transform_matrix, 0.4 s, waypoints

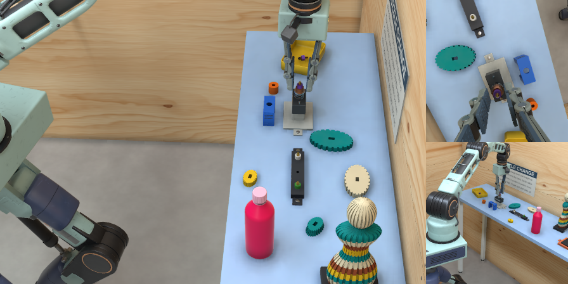R 572 391 821, 0 -1 -100, -99 -15 0, 27. Base. Camera 797 -709 1723, -26 67 -69, 95 32 -5
matrix: 0.146 -0.989 -0.001 0.572 -0.989 -0.146 -0.007 0.391 0.007 0.002 -1.000 0.821; gripper: 0.027
base: 0.000 0.000 0.000

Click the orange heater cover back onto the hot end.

matrix: 0.429 -0.903 0.001 0.572 -0.903 -0.429 -0.007 0.392 0.007 0.002 -1.000 0.821; gripper: 0.026
